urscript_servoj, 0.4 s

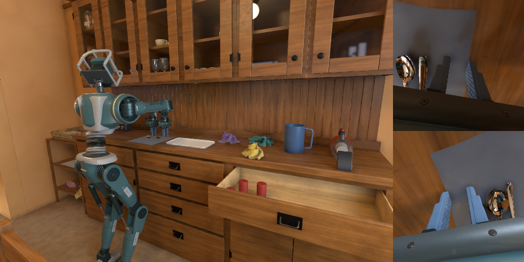R joints 89 7 -105 59 -82 77 140, 561 -36 206, 0 0 -100, -100 0 0, 26. L joints 83 20 -92 69 85 -83 -43, 556 105 207, 0 0 -100, 100 -3 0, 26. Torso joints 438. Base. Camera -770 -1289 599, 80 56 -20, 57 -82 -3
servoj([1.5619, 0.1304, -1.8326, 1.0277, -1.4393, 1.3366, 2.4497]) # right
rq_move(195) # right
servoj([1.4448, 0.3519, -1.5999, 1.2020, 1.4848, -1.4573, -0.7437]) # left
rq_move(194) # left
set_torso([0.438])
set_base([0.000, 0.000, 0.0000])

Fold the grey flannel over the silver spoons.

servoj([1.5521, 0.1240, -1.8350, 1.0133, -1.4425, 1.3294, 2.4432]) # right
servoj([1.4361, 0.3495, -1.6017, 1.1967, 1.4794, -1.4500, -0.7459]) # left
